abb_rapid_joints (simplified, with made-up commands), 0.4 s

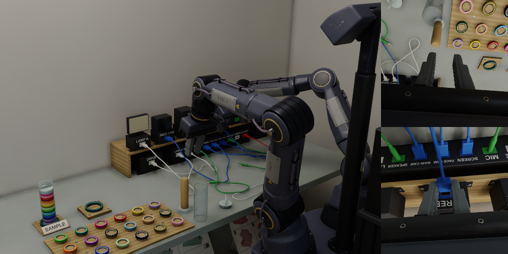R joints -2 44 21 68 -55 48 37, 699 -134 936, 58 0 -81, 0 100 0, 19. L joints -1 -18 4 108 -20 74 4, 338 290 1047, 31 -1 -95, 1 100 0, 25. Torso joints 399. Base. Camera -702 1105 1593, 74 -58 -34, -61 -79 0
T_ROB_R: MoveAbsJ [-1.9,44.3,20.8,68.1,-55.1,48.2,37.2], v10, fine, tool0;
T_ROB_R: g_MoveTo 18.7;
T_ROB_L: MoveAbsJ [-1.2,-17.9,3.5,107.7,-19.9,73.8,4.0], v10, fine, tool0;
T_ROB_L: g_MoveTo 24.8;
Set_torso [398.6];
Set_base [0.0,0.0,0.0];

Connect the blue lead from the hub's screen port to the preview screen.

T_ROB_R: MoveAbsJ [-2.0,45.8,20.9,65.3,-54.9,48.6,35.9], v30, fine, tool0;
T_ROB_R: g_MoveTo 0.0;
Set_base [-0.1,0.0,0.0];
